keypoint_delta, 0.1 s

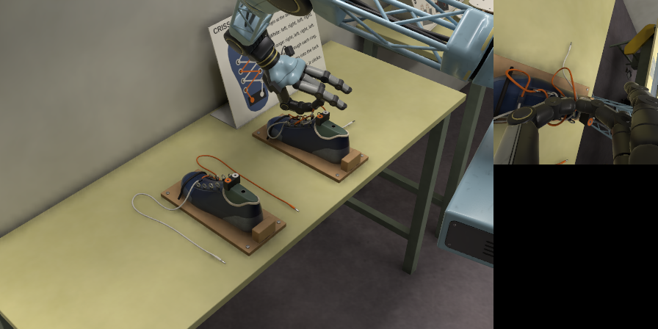R 162 964 1411, 64 76 -6, 70 -62 -36, 0, tips 0 -11 159, 30 95 176, 0 8 161, -30 95 176. Base. Camera 1087, -1 63 77, 100 2 0

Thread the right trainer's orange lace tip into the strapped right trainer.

R497507493499500499499500499t500518488i500500500m500472479r500500500 B500500500
